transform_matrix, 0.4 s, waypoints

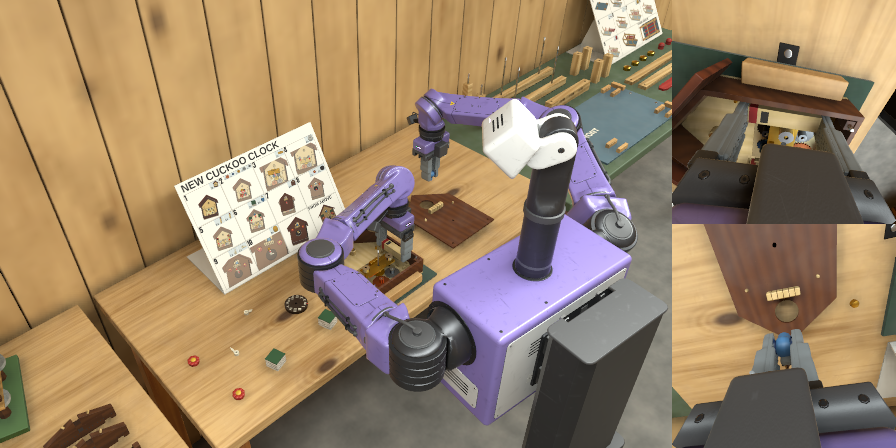R 629 -275 973, -1 0 -100, -11 99 0, 18. L 507 -51 908, 0 0 -100, -99 -12 0, 77. Base. Camera -460 726 2031, 65 -41 -64, -57 -82 -5
right matrix: -0.994 -0.113 -0.011 0.629 -0.113 0.994 0.002 -0.275 0.011 0.003 -1.000 0.973; gripper: 0.018
left matrix: 0.116 -0.993 0.004 0.507 -0.993 -0.116 0.003 -0.051 -0.003 -0.005 -1.000 0.908; gripper: 0.077
base: 0.000 0.000 0.000

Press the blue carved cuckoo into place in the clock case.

right matrix: -0.994 -0.113 -0.011 0.628 -0.113 0.994 0.001 -0.274 0.011 0.003 -1.000 0.973; gripper: 0.000
left matrix: 0.120 -0.993 0.006 0.506 -0.993 -0.120 0.001 -0.052 0.000 -0.006 -1.000 0.902; gripper: 0.067
